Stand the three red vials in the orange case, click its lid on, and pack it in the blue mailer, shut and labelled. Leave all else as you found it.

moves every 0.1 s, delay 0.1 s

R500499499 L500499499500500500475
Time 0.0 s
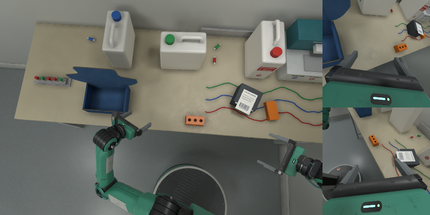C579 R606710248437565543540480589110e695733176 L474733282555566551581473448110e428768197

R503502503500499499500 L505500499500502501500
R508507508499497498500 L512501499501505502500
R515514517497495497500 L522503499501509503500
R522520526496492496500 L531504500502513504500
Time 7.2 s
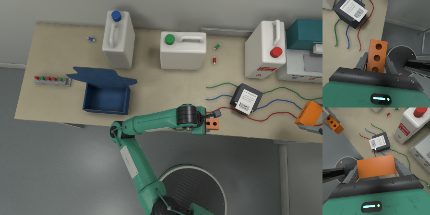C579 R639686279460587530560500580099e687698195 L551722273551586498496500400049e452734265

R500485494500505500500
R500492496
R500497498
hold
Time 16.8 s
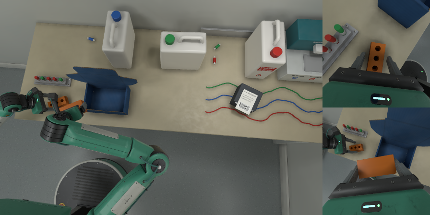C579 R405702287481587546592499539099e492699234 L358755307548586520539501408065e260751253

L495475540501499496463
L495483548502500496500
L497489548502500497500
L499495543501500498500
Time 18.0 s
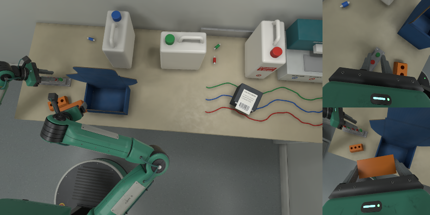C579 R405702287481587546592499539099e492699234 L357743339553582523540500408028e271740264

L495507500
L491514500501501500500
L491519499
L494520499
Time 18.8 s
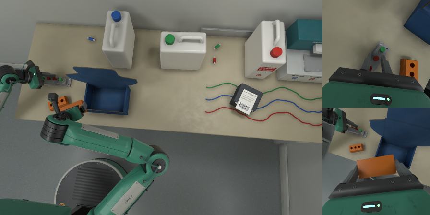C579 R405702287481587546592499539099e492699234 L353754339554581523539500408028e268745260

hold
L500499499500500500481
R500499499
hold
hold
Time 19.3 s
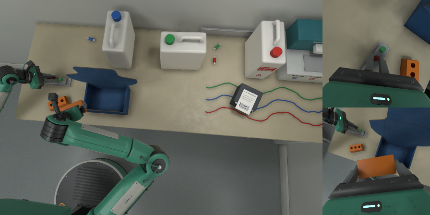C579 R405702287481587546592499539099e492699234 L353754340554581523539500408015e268745260

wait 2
L500492499500500500490
L500485499
L500479499
L500477498
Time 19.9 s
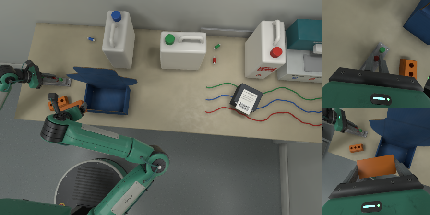C579 R405702287481587546592499539099e492699234 L353751340554581523539500408015e268744261

L500472496
L501469490
L503480474e496503497
L505496458
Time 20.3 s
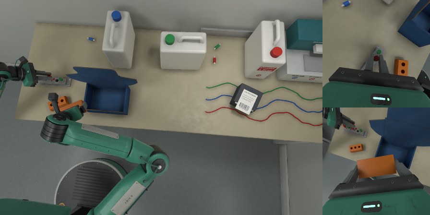C579 R405702287481587546592500539099e492699234 L353741338553581523539500408015e268739263

L506506449
L507508448
L507508454
L505507462
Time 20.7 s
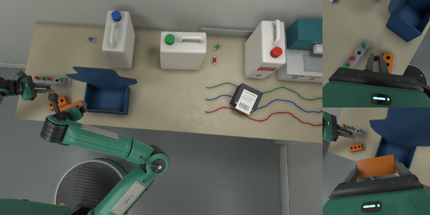C579 R405702287481587546592500539099e492699234 L356741319554581523539501408015e262745258

L503504473
L502502482
L501501491
hold
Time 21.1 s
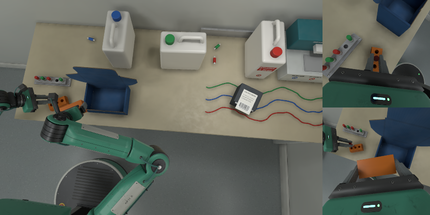C579 R405702287481587546592499539099e492699234 L357743307554581523539500408015e259748254

hold
hold
hold
L507500502
L513501505
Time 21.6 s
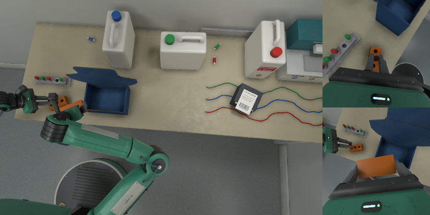C579 R405702287481587546592499539099e492699234 L357744306554581523539500408015e259749254

L516502507
L515502507
L511503504
L506505502
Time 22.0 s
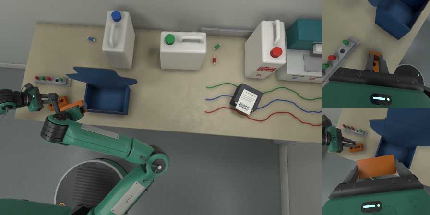C579 R405702287481587546592499539099e492699234 L363745309554581522539500408015e264749257

hold
L501501500
L500499499
hold
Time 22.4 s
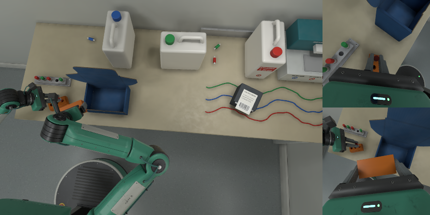C579 R405702287481587546592499539099e492699234 L365746310554581523539500408015e265749257

hold
hold
hold
L499499499
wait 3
L500500499
L500503500
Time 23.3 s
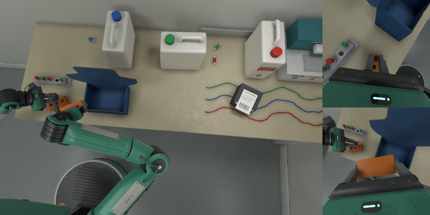C579 R405702287481587546592499539099e492699234 L365746310554581523539500408015e265749257

L500505500
L500505499
L500505499
L500505499
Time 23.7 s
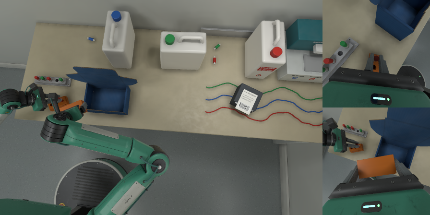C579 R405702287481587546592500539099e492699234 L365749310554581523539500408015e265750256

L499505499
L499505499
L500505499
L500505499
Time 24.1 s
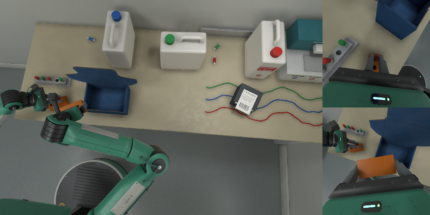C579 R405702287481587546592499539099e492699234 L365751310554581523539500408015e265751255

L500505499
L500504499e503506497
L500504499e503506497
L500504499
